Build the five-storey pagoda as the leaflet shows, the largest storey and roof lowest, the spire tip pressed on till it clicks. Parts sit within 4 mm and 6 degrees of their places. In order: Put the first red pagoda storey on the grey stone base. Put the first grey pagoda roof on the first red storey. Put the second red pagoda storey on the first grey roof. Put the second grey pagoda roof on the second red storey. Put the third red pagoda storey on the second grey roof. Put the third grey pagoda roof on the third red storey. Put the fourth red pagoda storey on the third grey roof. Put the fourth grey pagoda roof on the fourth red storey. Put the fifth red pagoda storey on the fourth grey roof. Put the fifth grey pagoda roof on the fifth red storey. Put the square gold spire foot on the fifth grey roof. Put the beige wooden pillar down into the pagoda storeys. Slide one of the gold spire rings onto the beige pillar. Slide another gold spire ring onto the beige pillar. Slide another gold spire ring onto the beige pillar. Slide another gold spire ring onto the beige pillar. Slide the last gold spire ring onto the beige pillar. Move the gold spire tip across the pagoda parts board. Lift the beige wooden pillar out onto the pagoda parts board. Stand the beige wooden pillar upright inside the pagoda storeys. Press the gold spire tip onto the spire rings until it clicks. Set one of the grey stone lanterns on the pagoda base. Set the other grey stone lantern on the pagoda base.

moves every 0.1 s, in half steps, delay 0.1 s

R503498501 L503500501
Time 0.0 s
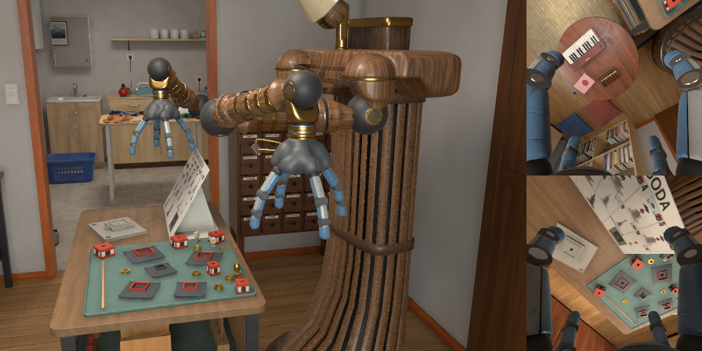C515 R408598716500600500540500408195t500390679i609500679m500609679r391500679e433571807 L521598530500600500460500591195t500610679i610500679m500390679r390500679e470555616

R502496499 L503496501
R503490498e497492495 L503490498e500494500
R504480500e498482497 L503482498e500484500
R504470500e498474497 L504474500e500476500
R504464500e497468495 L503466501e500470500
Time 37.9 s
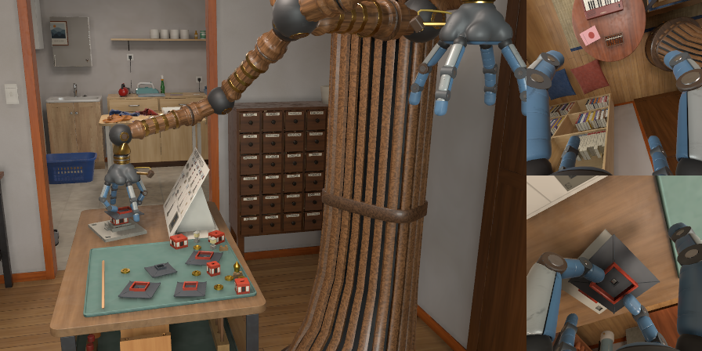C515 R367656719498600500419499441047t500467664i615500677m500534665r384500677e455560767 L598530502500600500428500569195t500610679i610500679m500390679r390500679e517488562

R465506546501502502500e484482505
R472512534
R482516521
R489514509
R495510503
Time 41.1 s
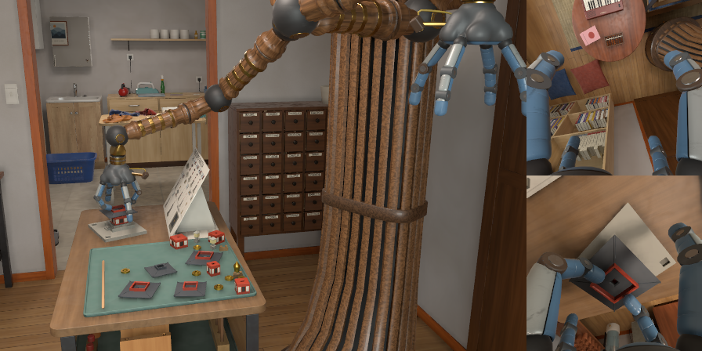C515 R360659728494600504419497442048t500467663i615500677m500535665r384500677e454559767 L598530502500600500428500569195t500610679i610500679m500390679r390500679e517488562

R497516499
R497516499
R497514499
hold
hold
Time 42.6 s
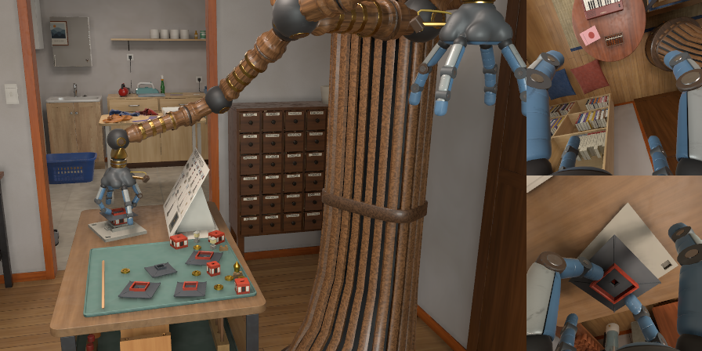C515 R361662727493600504419497442054t500464667i615500677m500538669r384500677e454560766 L598530502500600500428500569195t500610679i610500679m500390679r390500679e517488562

R498482497500504500500t500500501
R503482489500508500500t500499502i509500496m500499499r492500496
R510488478500516500500t500498502i519500490m500500499r483500491e505502504
R515494467499524498500t500498501i522500486r478500486
R519494459497530499500i518500487r481500487
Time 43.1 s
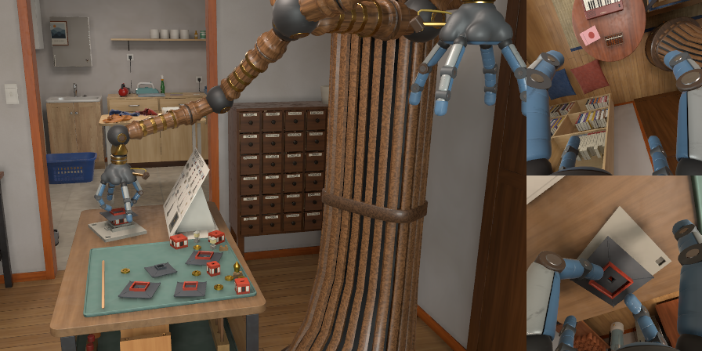C515 R362658725493600504415496448054t500464668i625500673m500537669r376500673e455560767 L598530502500600500428500569195t500610679i610500679m500390679r390500679e517488562

R524494452497534499500i512500491r487500490
R525494449499536498500i507500494r493500494
R525496449498536497500i504500497r497500497
R525496449496536498500r497500497e509520480
R525494449497536499500r495500496e509520480
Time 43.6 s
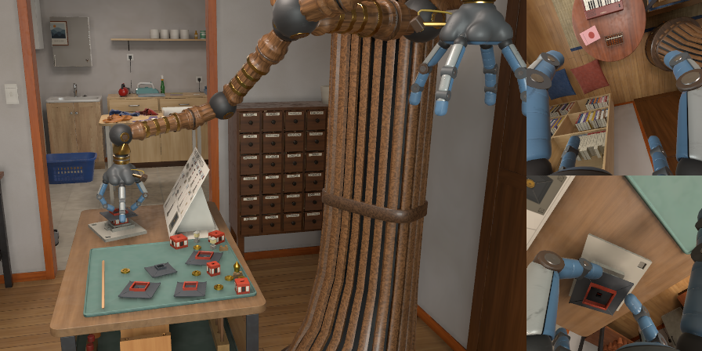C515 R369655712495600504403496478056t500462669i644500659m500538669r358500661e459566762 L598530502500600500428500569195t500610679i610500679m500390679r390500679e517488562

R525494449499536498500e511522476
R525494449499536498500r497500497e512524474
R526494448499536498500e514524473
R525494449497536499500e512524471
R525496449496536498500e512524471
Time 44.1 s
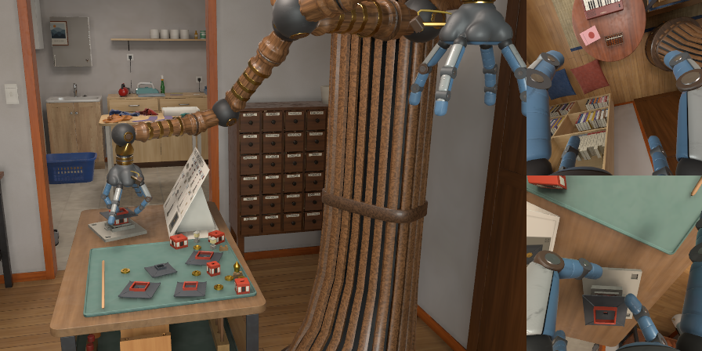C515 R377652698497600504401497514056t500462669i646500658m500538669r354500657e462572756 L598530502500600500428500569195t500610679i610500679m500390679r390500679e517488562

R525496449498536497500
R525494449499536498500
R527494450497536499500
R532496449497536499500
R537498451497536499500e526526470
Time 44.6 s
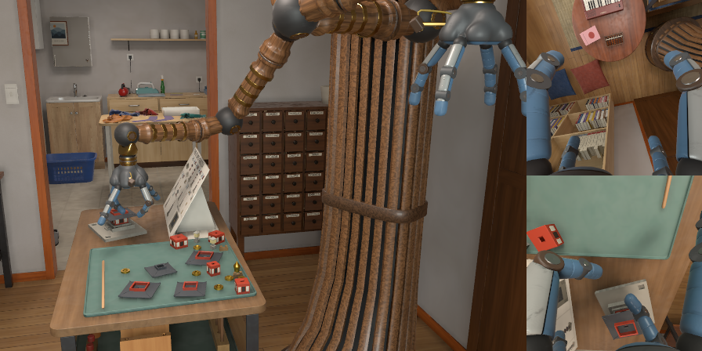C515 R385650683499600501412499548056t500462669i646500658m500538669r354500657e466579747 L598530502500600500428500569195t500610679i610500679m500390679r390500679e517488562

R546500452499536498500e531526471
R557506459499534498500e547534470
R568514465499528498500e566540470
R574520479499520498500e577540475
R576522490500512500500e580532485
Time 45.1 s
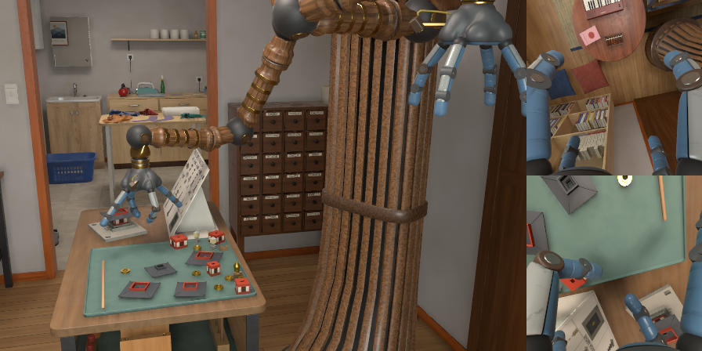C515 R400650671500600500432500574056t500462669i646500658m500538669r354500657e478588739 L598530502500600500428500569195t500610679i610500679m500390679r390500679e517488563

R570522499500506500500e562518508
R556522507e527498540
R545524515e486474572
R541526517e460456591
R540530527e450444597
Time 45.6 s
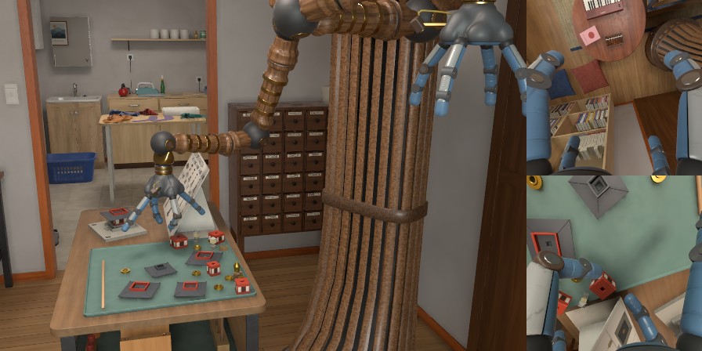C515 R419656671499600500437500578056t500462669i646500658m500538669r354500657e487587751 L598530502500600500428500569195t500610679i610500679m500390679r390500679e517488563

R537536540e449434596
R524534549e457438581
R506528548e463448558
R495520536e471460540
R490514525e475470525
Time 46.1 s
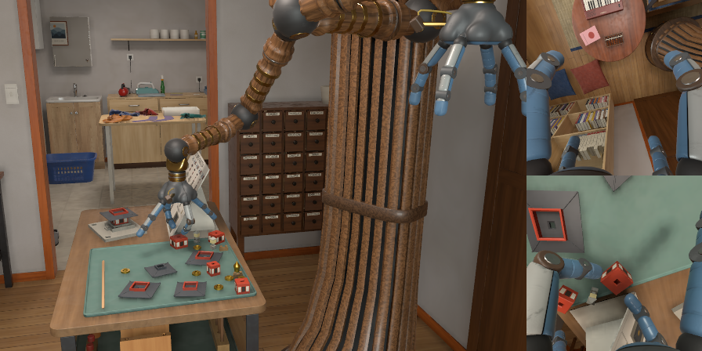C515 R426663681499600500437500578056t500462669i646500658m500538669r354500657e479575768 L598530502500600500428500569195t500610679i610500679m500390679r390500679e517488562

R492510514e484484512
Re493494504
R497502502
hold
hold
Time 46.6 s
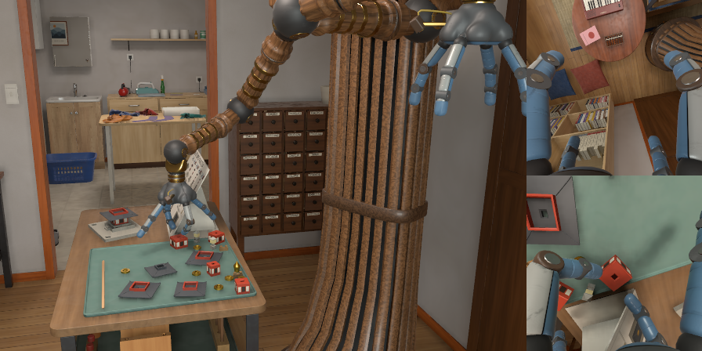C515 R425665684500600499437500578056t500462669i646500658m500538669r354500657e475571772 L598530502500600500428500569195t500610679i610500679m500390679r390500679e517488562

R497512499e488494500
R497526499e471484499
R497536499502500499500e463478497
R497542502e462478496
R497538499e469482496
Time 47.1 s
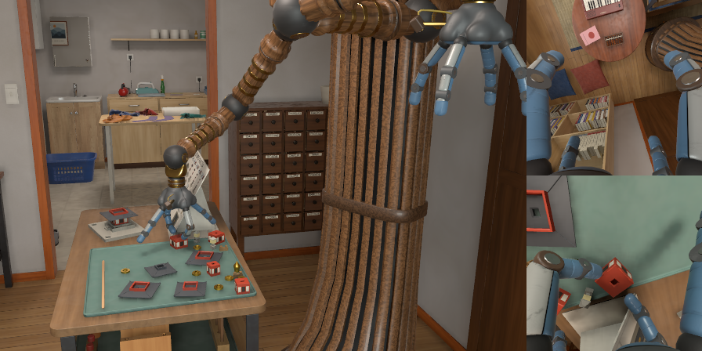C515 R425670684500600500437500578056t500462669i646500658m500538669r354500657e470568772 L598530502500600500428500569195t500610679i610500679m500390679r390500679e517488562

R498526501e477486498
R498514501e487492499
Re496496500
R497504499
hold
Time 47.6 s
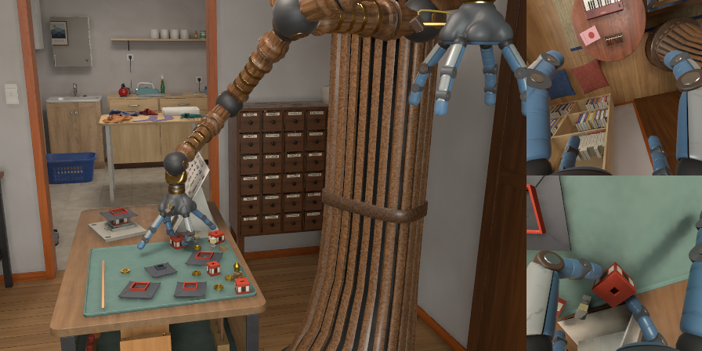C515 R425675684500600500437500578056t500462669i646500658m500538669r354500657e464564771 L598530502500600500428500569195t500610679i610500679m500390679r390500679e517488562

Rm500500499
Rt500504495m500496494
Rt500505494
Rm500495496
Rm500495499
Rt500501500
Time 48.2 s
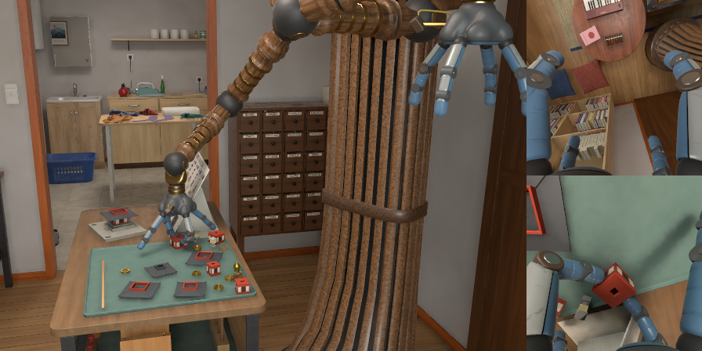C515 R425675684500600500437500578046t500467663i646500658m500533663r354500657e464565771 L598530502500600500428500569195t500610679i610500679m500390679r390500679e517488562

Rt500501501m500499499
R498494501i499500501m500495497r503500503e487488506
R498478501t500505498i495500504m500490493r507500506e469468510
R496466500t500508496i492500507m500486492r507500506e468464513
R496458500i492500506m500489494r508500506e481472514
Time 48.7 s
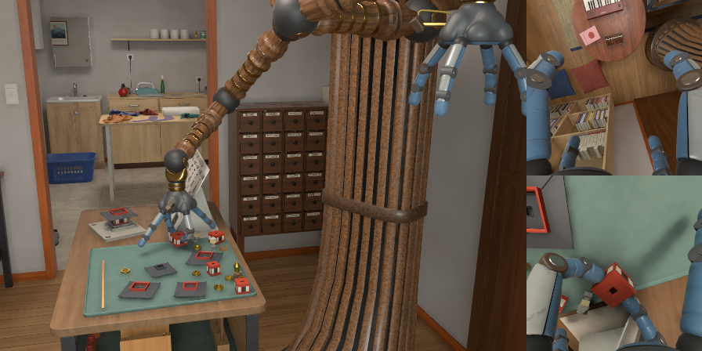C515 R425671684500600500437500578042t500467664i642500661m500529661r358500661e461561772 L598530502500600500428500569195t500610679i610500679m500390679r390500679e517488562

R497464499t500509494i492500506m500489495r508500506e491482513
R497474499i492500506r508500506e497490507
R497488499t500510493i492500505m500486494r508500505e498494504
Ri492500505r508500505
Ri493500504r508500505
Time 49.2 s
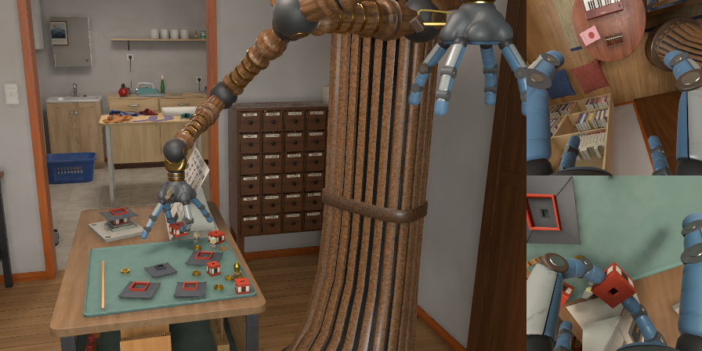C515 R425664684500600500437500578041t500468663i629500670m500529663r370500670e458556775 L598530502500600500428500569195t500610679i610500679m500390679r390500679e517488562

Ri493500504r508500505
hold
R500498493i495500503m499485492r504500502
R505494482
R512488466
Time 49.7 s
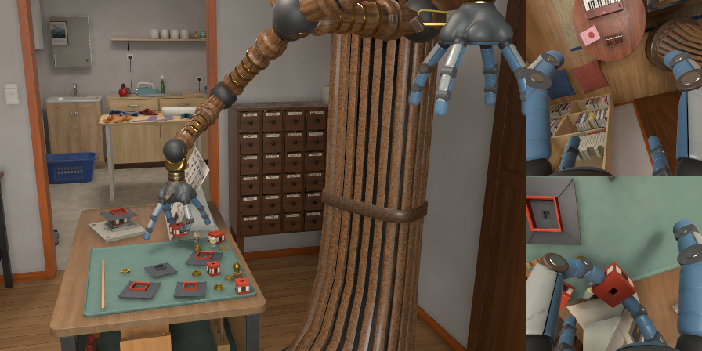C515 R425663683500600500437500578041t500468663i621500675m500529663r380500675e458556774 L598530502500600500428500569195t500610679i610500679m500390679r390500679e517488562

R516480450i499500500r502500501
R506474442500496500500
R487472445500492500500e466498460
R457472454500486500500i498500501e451484460
R428470465500480500500e444474460
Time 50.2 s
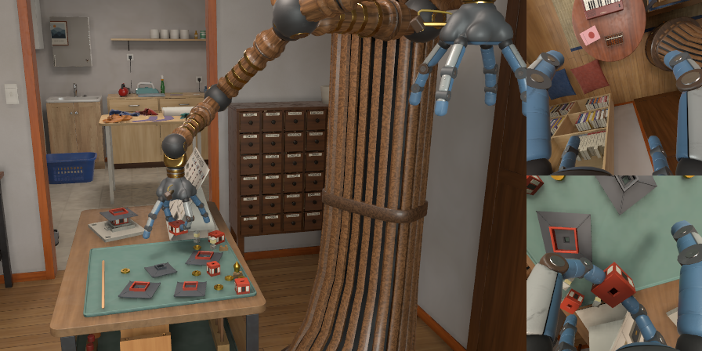C515 R426656669500600500434500575041t500468663i619500676m500529663r381500676e453558767 L598530502500600500428500569195t500610679i610500679m500390679r390500679e517488562

R412472477500474500500e445466466
R406476493500472500500e449458475
R409482510498468501500e459456488
R418488528498466501500e469458500
R427492541498464501500e478460509
